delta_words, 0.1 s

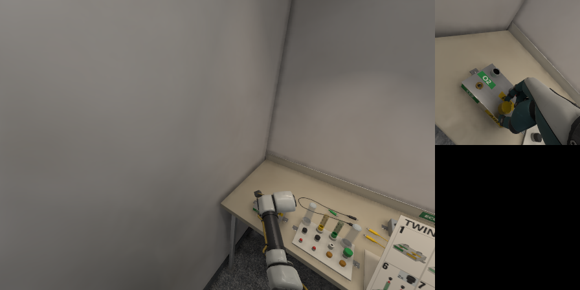R 282 667 514, 0 100 0, 46 0 89, 17, tips 14 25 125, 17 70 125, 6 44 70, -10 42 62, -22 41 56. Base. Camera 719, 0 49 87, 100 0 0

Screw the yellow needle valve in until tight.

R right 1 close 6t484505500i514495500m500500499r500500500l500500500 B500500500
